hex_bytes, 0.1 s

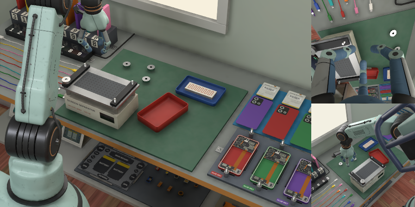R -221 1043 1478, 0 100 1, 95 -1 30, 39, tips 0 -28 146, 24 14 147, -24 14 146. Base. Camera 1222, -1 66 75, 100 2 0

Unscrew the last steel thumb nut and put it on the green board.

73275280A8057FFAA0B9D800800800800800800800800800800800800
